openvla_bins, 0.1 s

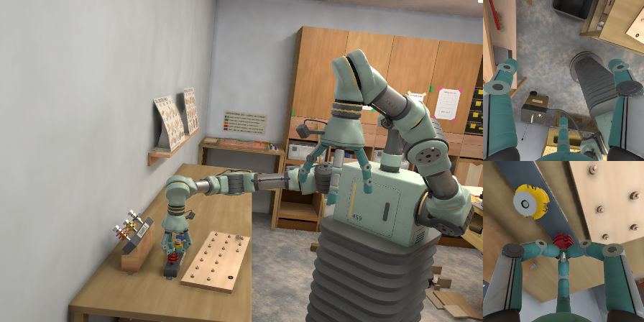R -244 326 1342, -10 97 22, 47 24 -85, 15, tips 0 -16 132, 13 8 132, -13 8 132. L 197 55 800, -10 97 22, -69 -23 69, 142, tips 0 82 147, 71 -41 147, -71 -41 147. Base. Camera 711, 10 -97 -22

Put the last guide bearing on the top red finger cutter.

128 128 128 128 128 128 32 128 127 128 129 129 128 127 129 128 128 128 128 128 128 128 255 128 128 128 128 128 128 128 128 128 128 128 128
